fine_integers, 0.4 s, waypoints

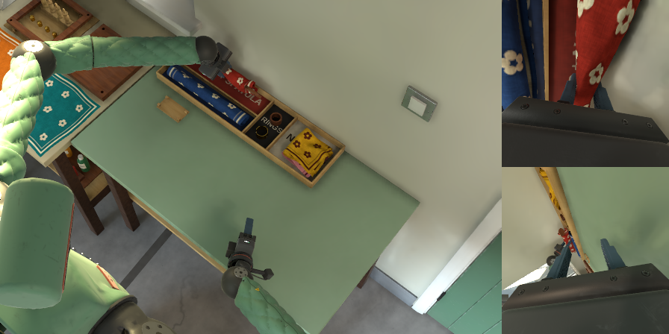R 561 -103 76, 77 48 -42, -45 -7 -89, 56. L 970 335 53, 42 -1 -91, 91 0 42, 28. Base. Camera 16 -562 1809, 36 30 -88, 64 -77 0
56098,-10287,7582,-16953,11497,-5238,5611,96986,33473,5281,19829,19710,4305,2838,0,0,0

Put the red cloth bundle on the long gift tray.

56096,-10298,7575,-16930,11515,-5245,5611,96496,33448,4086,19829,19705,4301,2601,-1,0,1
